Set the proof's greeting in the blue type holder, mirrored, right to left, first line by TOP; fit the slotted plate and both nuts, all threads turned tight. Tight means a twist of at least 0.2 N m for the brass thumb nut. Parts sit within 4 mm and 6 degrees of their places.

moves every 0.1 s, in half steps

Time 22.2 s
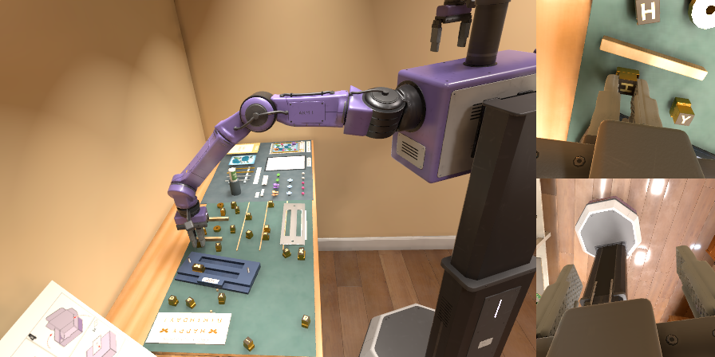C530 R644559535500600500597500526094e718525503 L421674451500600500600500501015e485565447

L500476500
L501452497500498500500
L505436492500488500500
L512438476500474500500
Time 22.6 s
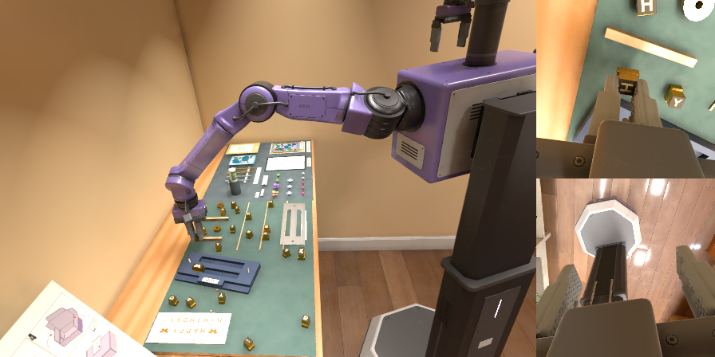C530 R644559535500600500597500526094e718525503 L421665450500600500600500506015e486558447

L521460449500446500500
L529484425499418498500e508466499
L534498410499400498500
L537502407499394498500
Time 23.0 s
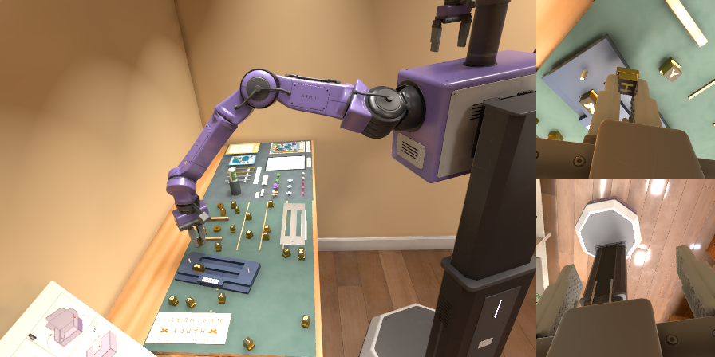C530 R644559535500600500597500526094e718525503 L427662436500600500583500556015e488551446

L539504406500396500500
L538508410500402500500
L529510431498424501500
L518510457499450498500
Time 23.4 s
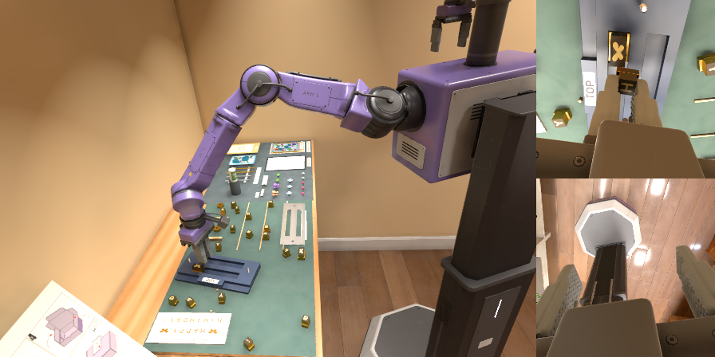C530 R644559535500600500597500526094e718525503 L433663421500600500539500592015e488548443

L509506479499476498500
hold
L500500500
L500500500
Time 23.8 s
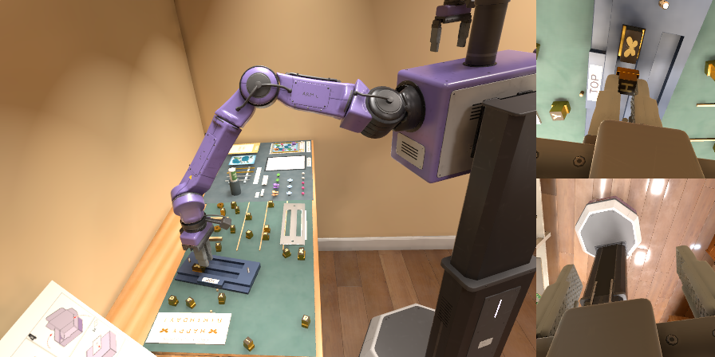C530 R644559535500600500597500526094e718525503 L433664420501600500532500595015e488549443

hold
hold
L500508500
L500518500
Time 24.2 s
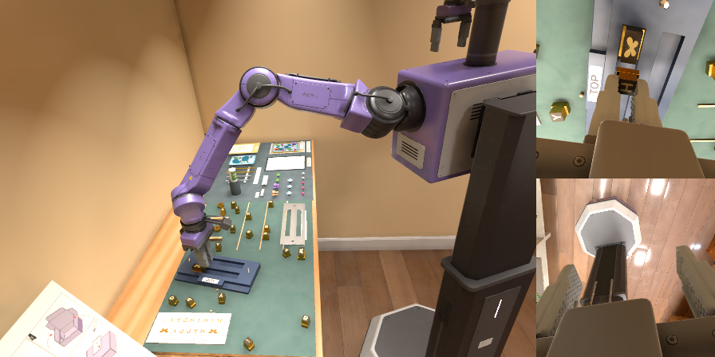C530 R644559535500600500597500526094e718525503 L434665420501600500532500595015e487549442

L500522500
L500522500
L500518500
L500516500
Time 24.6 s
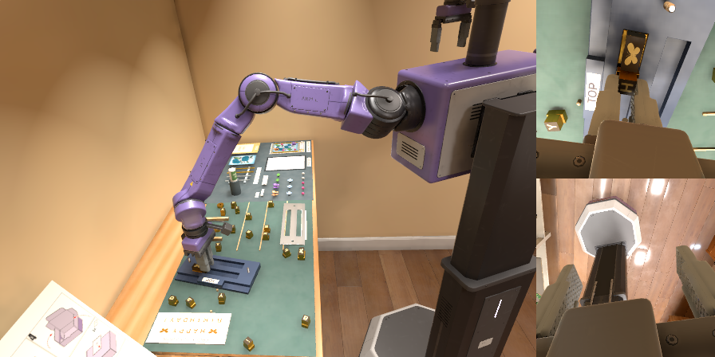C530 R644559535500600500597500526094e718525503 L433669420501600500532500595015e486553441

L498516501
L498516501
L498510501
L498504501
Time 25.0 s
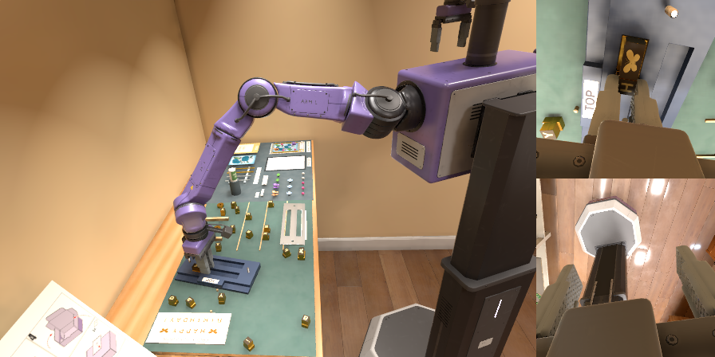C530 R644559535500600500597500526094e718525503 L433672420501600500532500595015e486555440

hold
hold
L502500499501500502510
L500500500500500500509
hold
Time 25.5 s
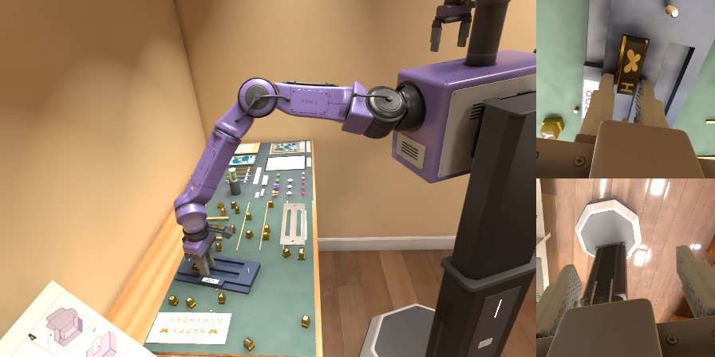C530 R644559535500600500597500526094e718525503 L433672420500600500532500595024e486555440

hold
L502496499
L502474499
L501454502
